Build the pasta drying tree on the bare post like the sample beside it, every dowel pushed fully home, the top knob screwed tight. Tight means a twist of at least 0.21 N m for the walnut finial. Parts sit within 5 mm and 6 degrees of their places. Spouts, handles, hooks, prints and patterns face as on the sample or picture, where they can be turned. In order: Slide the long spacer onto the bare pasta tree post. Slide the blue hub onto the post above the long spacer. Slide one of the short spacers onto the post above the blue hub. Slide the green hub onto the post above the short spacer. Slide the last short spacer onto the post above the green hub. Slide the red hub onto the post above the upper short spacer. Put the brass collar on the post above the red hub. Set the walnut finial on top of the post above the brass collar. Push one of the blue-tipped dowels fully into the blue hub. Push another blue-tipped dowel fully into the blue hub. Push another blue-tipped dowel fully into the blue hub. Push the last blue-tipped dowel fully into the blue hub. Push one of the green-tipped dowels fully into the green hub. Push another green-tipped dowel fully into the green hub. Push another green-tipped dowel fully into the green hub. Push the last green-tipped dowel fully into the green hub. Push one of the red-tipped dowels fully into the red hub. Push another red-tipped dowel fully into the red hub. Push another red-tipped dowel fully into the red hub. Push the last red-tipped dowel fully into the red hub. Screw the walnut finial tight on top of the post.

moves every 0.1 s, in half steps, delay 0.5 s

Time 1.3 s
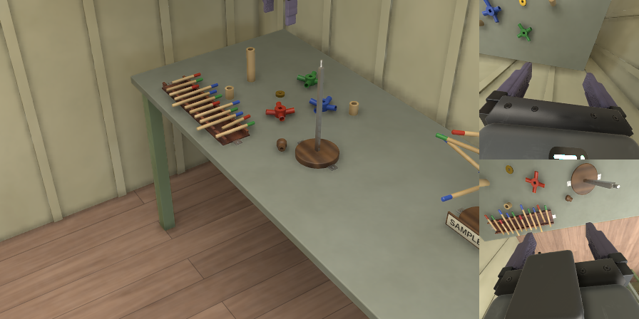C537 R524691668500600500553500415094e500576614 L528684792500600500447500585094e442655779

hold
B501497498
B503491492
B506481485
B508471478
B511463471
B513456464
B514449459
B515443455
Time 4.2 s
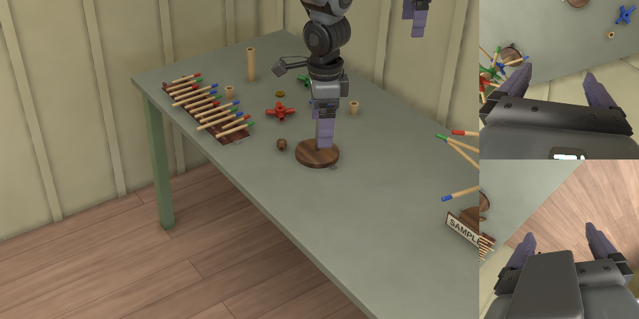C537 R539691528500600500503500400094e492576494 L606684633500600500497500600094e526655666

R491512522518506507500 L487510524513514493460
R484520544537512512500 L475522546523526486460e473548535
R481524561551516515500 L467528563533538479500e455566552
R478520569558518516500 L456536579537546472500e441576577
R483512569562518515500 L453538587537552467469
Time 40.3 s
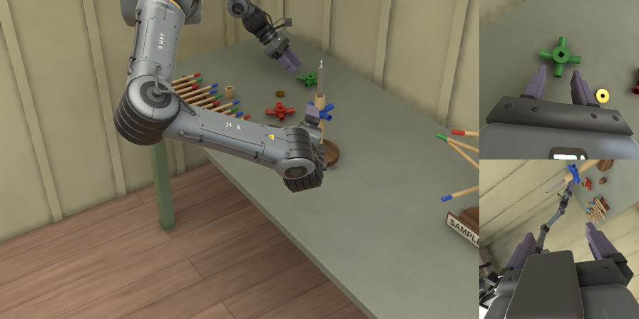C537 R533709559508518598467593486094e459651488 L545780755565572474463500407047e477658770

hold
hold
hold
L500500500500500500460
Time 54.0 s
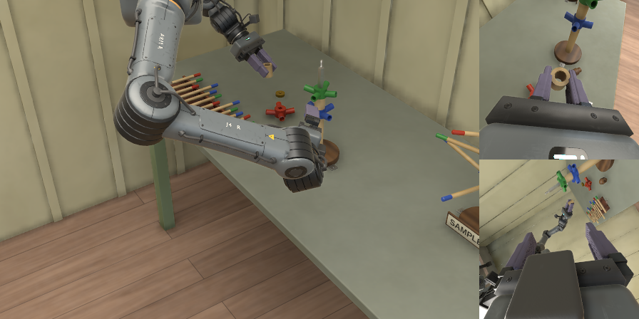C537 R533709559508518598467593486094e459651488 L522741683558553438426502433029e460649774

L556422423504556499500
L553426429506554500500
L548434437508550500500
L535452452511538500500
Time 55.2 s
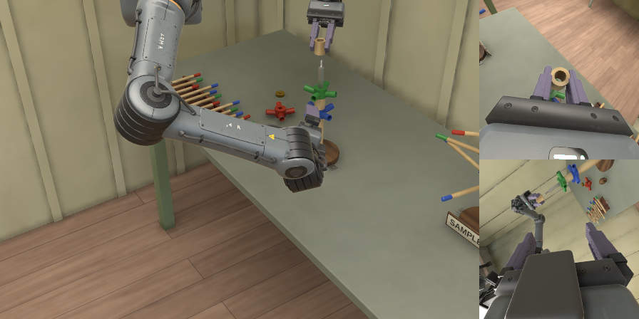C537 R533709559508518598467593486094e459651488 L550704642476561424405500530029e515666746

L501522501
L500528500
L500530500
L500532500
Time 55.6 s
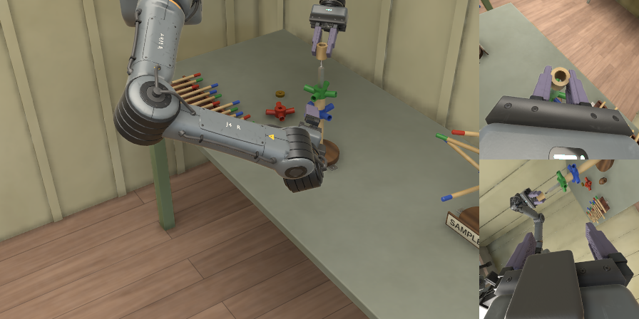C537 R533709559508518598467593486094e459651488 L550706641476561425405500531029e515666745

L500534500
L500538500
L500542500
L500548500
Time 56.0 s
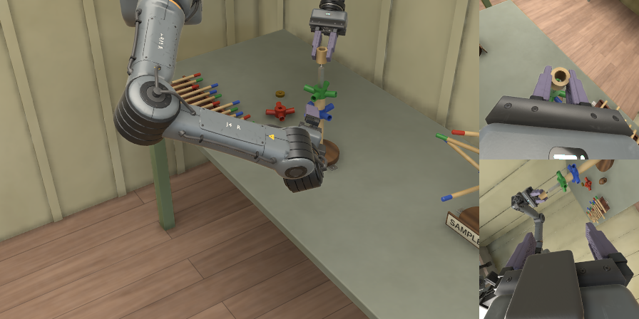C537 R533709558508518598467593486094e459651488 L551712642476562425405500531029e515667745

L500552500
L500542500
L500526500
L500512500
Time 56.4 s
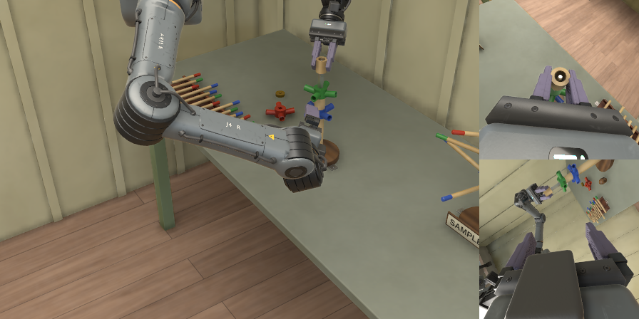C537 R533709559508518598467593486094e459651488 L551719641476562425405500531029e514670744

hold
hold
L500504503501498499518
hold
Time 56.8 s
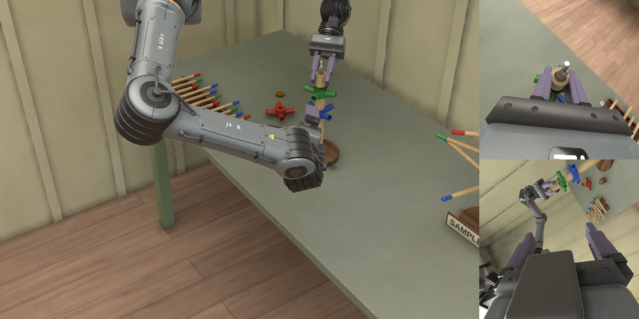C537 R533709558508518598467593486094e459651488 L551729641476562425405500531029e513673742

L500502503
hold
L501500501
L501496504
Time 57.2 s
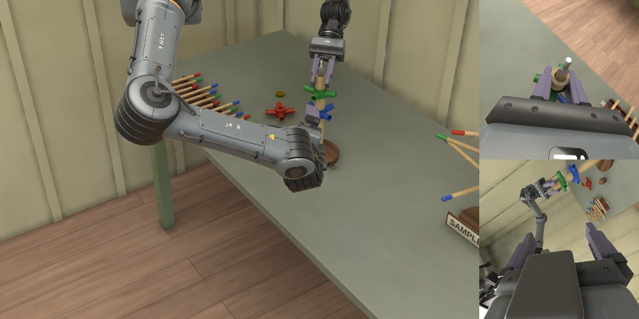C537 R533709558508518598467593486094e459651488 L551729641476562425405501531029e513673742

L505488514
L510476527
L513464545
L516458560
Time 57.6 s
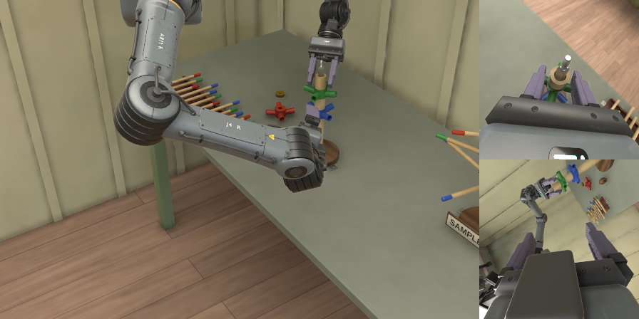C537 R533709558508518598467593486094e459651488 L551730642477562425405501530047e512673742

L509476567499498501500
L496506571497494503500
L480538580496490504500
L475556592493486504500
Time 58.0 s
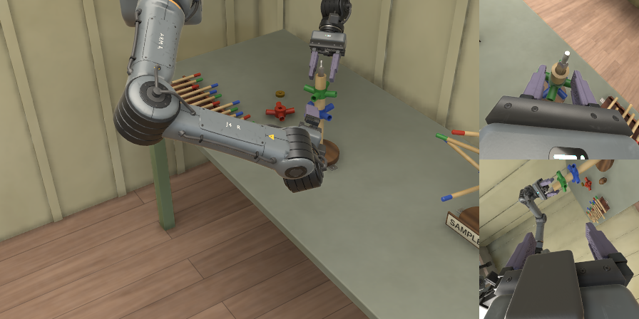C537 R533709558508518598467593486094e459651488 L553725648477562425405501530047e512669746

L472564597494484503500
L469566594497484503500
L466572589499484501500
L461580583500482500500
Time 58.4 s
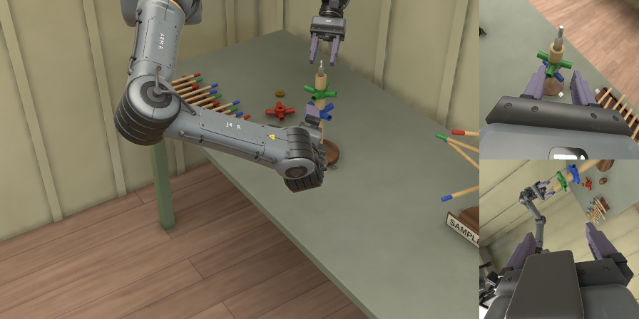C537 R533709558508518598467593486094e459651488 L552725664479560423403500526047e504665755

L455584577507482499500
L449584577513484499500
L449582577516484499500
L449584577518484499500e466486514
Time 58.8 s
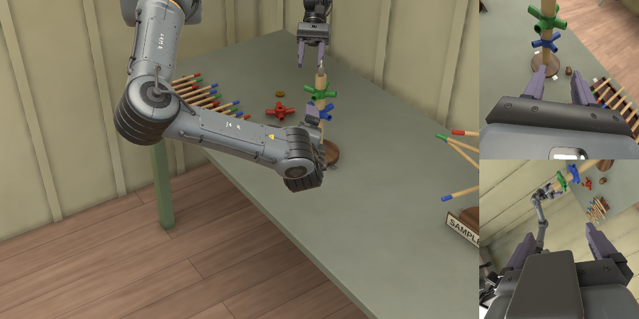C537 R533709558508518598467593486094e459651488 L545740685488558419401499514047e491664763

L452582566518488499500e480490508
L461578552516490499500e490502501
L477562528510492499500e501512496
L491542506
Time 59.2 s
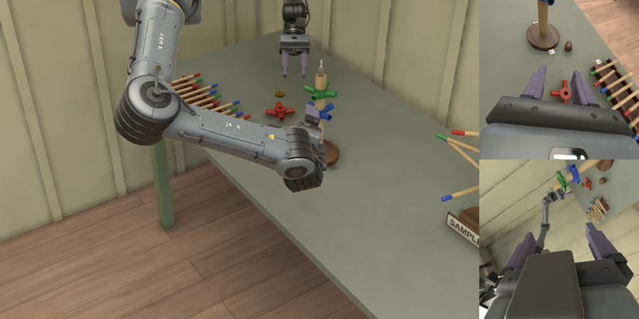C537 R533709558508518598467593486094e459651488 L534759702499564423400499501047e480662767

L500522494
hold
L499500501
hold
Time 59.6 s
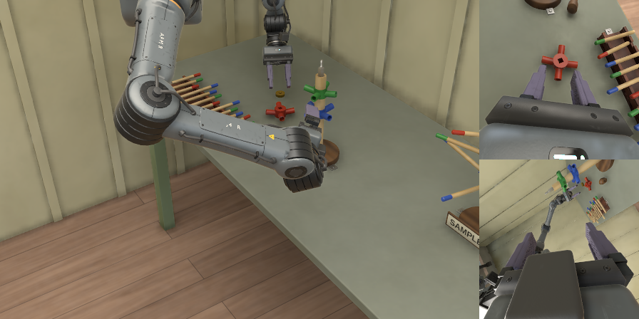C537 R533709559508518598467593486094e459651488 L526775714505572430400500493047e477662768

hold
hold
L502512493
L502524487
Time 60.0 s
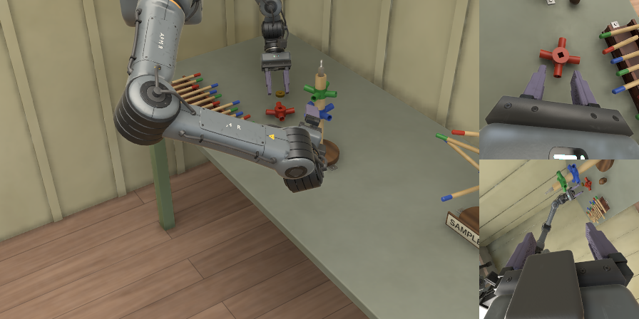C537 R533709559508518598467593486094e459651488 L526778713505572431400500492047e478664767

L502530479e516520485
L502534479e519522482
L503532483e516522482
L500526486
L500514492
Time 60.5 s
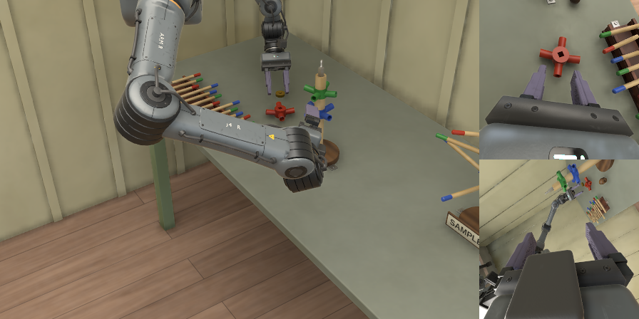C537 R533709559508518598467593486094e459651488 L526780712505572431400500492047e479666765

L499506499
hold
hold
L500500500500500500460
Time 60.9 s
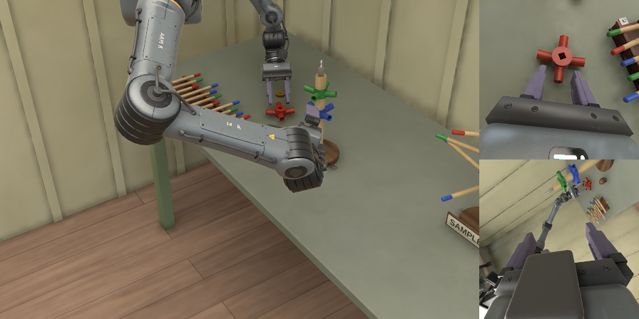C537 R533709558508518598467593486094e459650488 L526787708505572431400500492047e482671761

L500500500500500500460
L500500500500500500460
hold
L500500500500500500468
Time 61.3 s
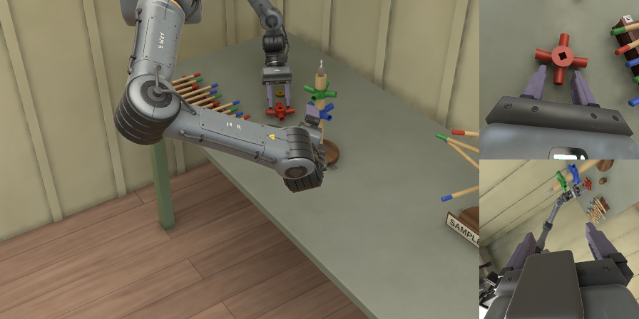C537 R533709559508518598467593486094e459650488 L526788708505572431400500492047e482671761

hold
L500496500
L500484500
L501466499
L506440492500502500500
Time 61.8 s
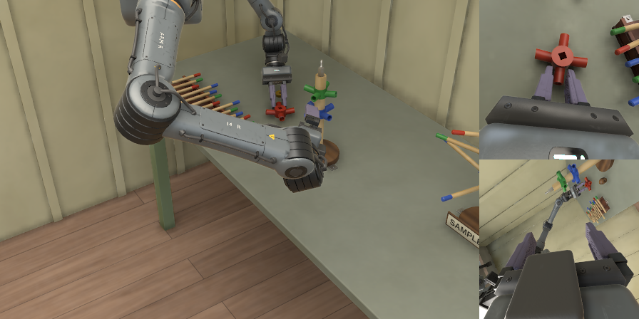C537 R533709558508518598467593486094e459650488 L526788708505572431400500492018e482671761

L510418482497504500500
L517404466494508500500
L522398451493512501500
L525396445493512501500
